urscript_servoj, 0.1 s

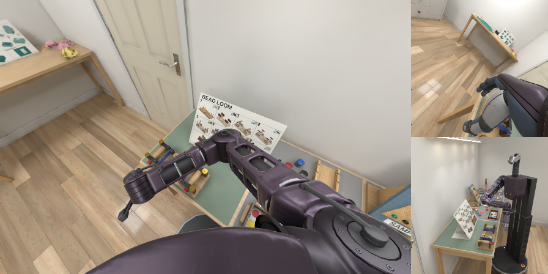R joints 60 -4 -100 110 24 -81 70, 298 216 166, 1 0 -100, 68 74 1, 59, tips 13 4 104, 20 75 106, 5 75 105, -8 34 55, -18 33 49. Torso joints 788. Base. Head -8 55. Camera 123 -10 698, 57 -8 -82, -14 -99 0
servoj([1.0392, -0.0784, -1.7425, 1.9201, 0.4172, -1.4124, 1.2249])
rq_move(68)
set_thumb([0.013, 0.004, 0.104])
set_index([0.020, 0.075, 0.106])
set_middle([0.005, 0.075, 0.105])
set_ring([-0.008, 0.034, 0.055])
set_little([-0.018, 0.033, 0.049])
set_torso([0.788])
set_base([0.000, 0.000, 0.0000])
set_head([-0.1405, 0.9593])

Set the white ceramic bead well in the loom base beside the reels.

servoj([1.0820, -0.1012, -1.7664, 1.9235, 0.4478, -1.4089, 1.2714])
set_thumb([0.013, 0.003, 0.104])
set_index([0.020, 0.076, 0.106])
set_ring([-0.008, 0.033, 0.055])
set_little([-0.017, 0.033, 0.049])
set_head([-0.1432, 0.9576])
